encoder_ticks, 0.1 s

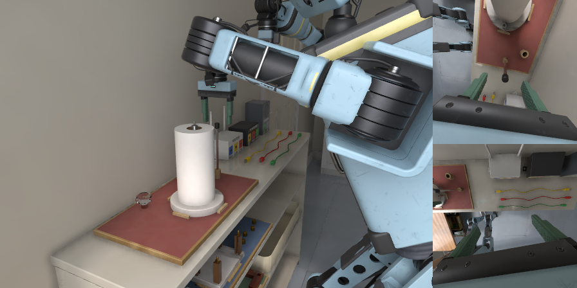R joints 170 77 -105 121 -59 115 -131, 324 -380 365, 0 0 -100, 0 -100 0, 110. L joints 133 -11 -98 73 110 -84 160, 440 -139 215, 0 -1 -100, 98 -20 0, 73. Torso joints 416. Base. Camera 168 808 446, 27 -91 -30, -96 -28 -1
3978,2924,853,3423,1380,3358,561,110,3563,1927,935,2881,3298,1087,3868,73,416,0,0,2048

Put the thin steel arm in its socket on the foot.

3978,2924,853,3423,1380,3359,561,110,3539,1925,920,2890,3278,1107,3877,36,416,0,0,2048
